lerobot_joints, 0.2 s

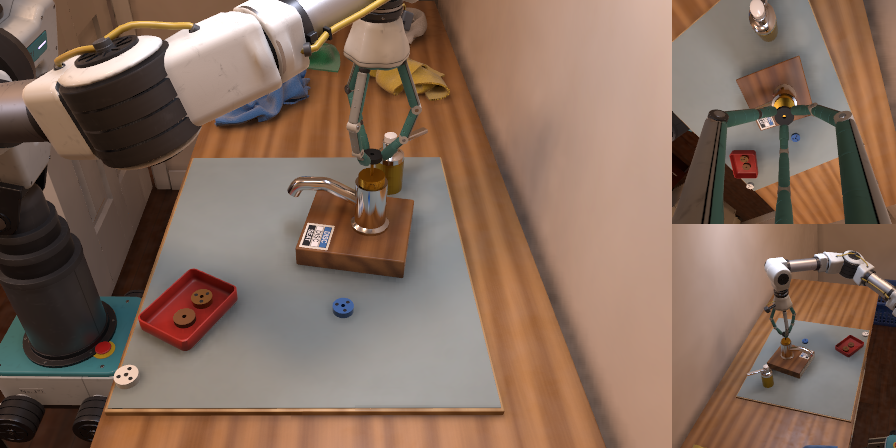R joints 124 32 -94 75 -76 101 -77, 650 -121 187, -1 0 -100, 51 -86 -1, 24, tips 0 -19 198, 16 9 199, -16 9 199. Torso joints 172. Base. Camera 608 -860 654, -1 77 -63, 100 1 -1
{"j1.pos": 123.7, "j2.pos": 32.4, "j3.pos": -94.3, "j4.pos": 74.7, "j5.pos": -75.6, "j6.pos": 100.5, "j7.pos": -77.4, "grip.pos": 14, "thumb_x.pos": 0.0, "thumb_y.pos": -18.6, "thumb_z.pos": 198.4, "index_x.pos": 16.1, "index_y.pos": 8.8, "index_z.pos": 199.5, "middle_x.pos": -15.9, "middle_y.pos": 9.4, "middle_z.pos": 198.9, "t1.pos": 172.0, "forward.pos": 0.0, "left.pos": 0.0, "turn_left.pos": 0.0}

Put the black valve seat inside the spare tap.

{"j1.pos": 123.6, "j2.pos": 32.4, "j3.pos": -94.3, "j4.pos": 74.8, "j5.pos": -75.7, "j6.pos": 100.4, "j7.pos": -77.4, "grip.pos": 5, "thumb_x.pos": 0.0, "thumb_y.pos": -6.8, "thumb_z.pos": 195.0, "index_x.pos": -2.1, "index_y.pos": -2.0, "index_z.pos": 192.5, "middle_x.pos": 0.3, "middle_y.pos": 1.8, "middle_z.pos": 192.9, "t1.pos": 172.0, "forward.pos": 0.0, "left.pos": 0.1, "turn_left.pos": 0.0}
